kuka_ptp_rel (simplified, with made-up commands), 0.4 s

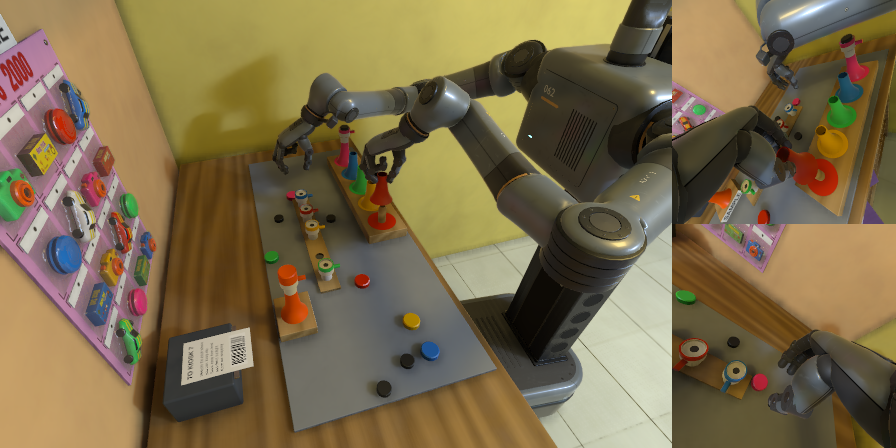R joints 43 48 -32 93 42 -74 38, 692 -252 105, 0 1 -100, 100 0 0, 41, tips 17 18 124, 26 76 124, 6 75 124, -13 40 67. L joints 71 46 -64 126 52 -79 64, 497 -54 173, 0 0 -100, -87 49 0, 16, tips 16 -30 123, 25 -64 125, 6 -62 124, -14 -43 56. Torso joints 622. Base. Camera 702 615 626, -10 -75 -65, -99 16 -3

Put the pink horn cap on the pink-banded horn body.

R: PTP_REL {A1 0.83, A2 -3.14, A3 -2.33, A4 -4.82, A5 -2.19, A6 3.13, A7 -0.08}
L: PTP_REL {A1 -0.32, A2 -0.33, A3 -0.53, A4 0.71, A5 -0.91, A6 -0.31, A7 0.90}
L: GRIP(1.8)
L: SET_thumb({thumb_x -1.0, thumb_y 7.6, thumb_z 3.0})
L: SET_index({index_x 0.0, index_y -3.9, index_z 1.3})
L: SET_middle({middle_x 0.0, middle_y -4.5, middle_z 2.3})
